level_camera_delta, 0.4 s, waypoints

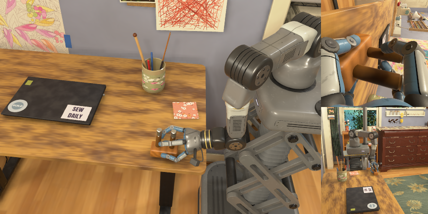R 30 778 678, -96 27 10, -12 -68 72, 45, tips 0 -37 123, 22 0 120, 0 22 120, -38 0 123. Camera 832, 2 67 74, 100 -3 0

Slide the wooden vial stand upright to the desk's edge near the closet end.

R500502500499500500485t500507499i500500500m500500500r512502498
